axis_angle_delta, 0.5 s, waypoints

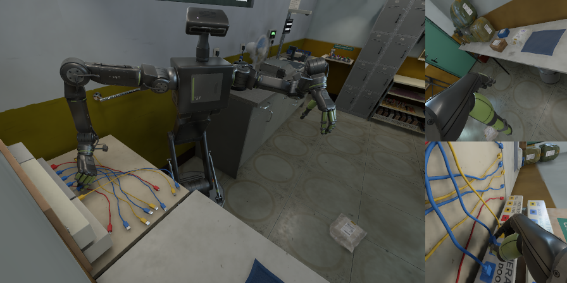R 231 -623 54, 35 -60 -72, 86 51 -1, 2, tips 17 36 123, 16 61 125, 7 45 62, -10 43 55, -22 42 51. L 499 313 391, 0 0 -100, -100 0 0, 96, tips 15 12 123, 21 -106 124, 4 -106 125, -13 -107 122, -28 -104 102. Base. Camera 948 -364 763, -72 36 -59, 39 92 9

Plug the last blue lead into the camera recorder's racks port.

right position: 0.7 -1.2 0.1; rotation: 0.88 -0.47 -0.01 0.1; gripper: 0.0; thumb: 0.0 1.4 -0.5; index: 0.2 -1.4 -0.5; middle: 0.0 -0.1 0.0; ring: 0.0 0.0 0.0; little: 0.1 0.0 0.1
left position: 0.0 0.0 0.0
base: 0.0 0.0 0.0
